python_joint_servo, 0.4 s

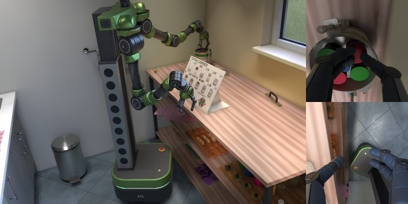R joints 31 -3 135 37 -108 135, 393 -340 900, 0 0 -100, -83 -56 0, 48, tips 0 -33 146, 12 32 146, -12 32 147. L joints 52 53 51 23 -71 144, 555 764 938, 1 1 -100, 96 30 1, 9, tips 0 15 146, 12 -12 147, -12 -12 147. Torso joints 559. Base. Camera 419 -1885 1762, -13 88 -45, 99 10 -9
right.servo_j([0.540, -0.050, 2.350, 0.649, -1.887, 2.351])
right.gripper.move(0.048)
right.move_thumb(0.000, -0.033, 0.146)
right.move_index(0.012, 0.032, 0.146)
right.move_middle(-0.012, 0.032, 0.147)
left.servo_j([0.909, 0.931, 0.891, 0.400, -1.235, 2.513])
left.gripper.move(0.009)
left.move_thumb(0.000, 0.015, 0.146)
left.move_index(0.012, -0.012, 0.147)
left.move_middle(-0.012, -0.012, 0.147)
torso.move(0.559)
base.move(0.000, 0.000, 0.000)

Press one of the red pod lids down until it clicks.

right.servo_j([0.546, -0.050, 2.354, 0.655, -1.892, 2.350])
right.gripper.move(0.049)
right.move_thumb(0.000, -0.034, 0.146)
right.move_index(0.012, 0.032, 0.147)
left.servo_j([0.916, 0.881, 1.060, 0.387, -1.356, 2.556])
left.gripper.move(0.012)
left.move_thumb(0.000, 0.014, 0.144)
left.move_index(0.012, -0.015, 0.145)
left.move_middle(-0.012, -0.017, 0.144)
